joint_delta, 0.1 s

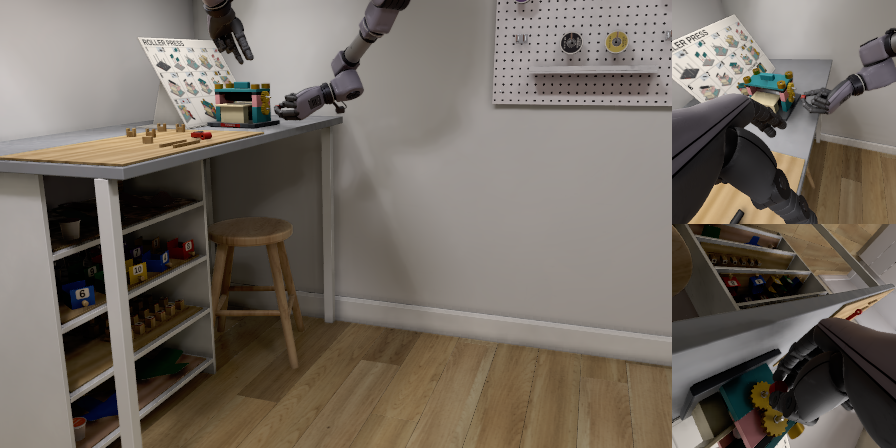R joints 2 -6 53 82 -59 125, 389 9 856, 82 58 -1, -50 71 -50, 10, tips 15 32 123, 21 57 125, 5 57 125, -12 43 55, -28 40 51. L joints -55 15 135 38 -46 -7, 159 200 1010, -12 -41 -90, -98 22 3, 96, tips 15 10 124, 26 -104 125, 5 -104 126, -11 -40 66, -27 -38 59. Torso joints 774. Base. Camera -1470 822 998, 85 -46 -24, -48 -88 -1

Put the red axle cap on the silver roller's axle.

R514498479502501492490t503524491i499485494m500488494r500500500l500499501 Lt500501500i500500501m500501500r500500500l500500500 B500500500
